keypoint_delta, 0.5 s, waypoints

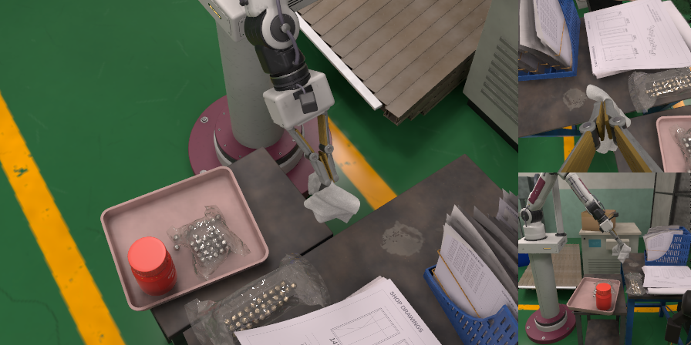R 65 1029 625, 32 79 -52, -86 0 -52, 2. Camera 1233, -5 85 52, 100 5 0

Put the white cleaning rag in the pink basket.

R411497507479502490485502498
